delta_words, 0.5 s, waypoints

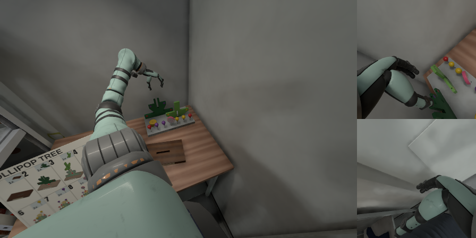R 248 591 -188, -12 27 95, 74 67 -10, 81, tips 13 -10 103, 18 89 104, 3 90 105. L -151 351 647, 4 100 2, -92 4 -39, 57, tips 13 -5 105, 18 -74 106, 4 -74 105. Base. Head 56 42. Camera 647, -3 69 72, 100 5 0

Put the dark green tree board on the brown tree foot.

R right 0 L left 33 down 80 away 50 cw 4 tipright 1 open 1t500500500i500500500m500500500 B500500500 E500500
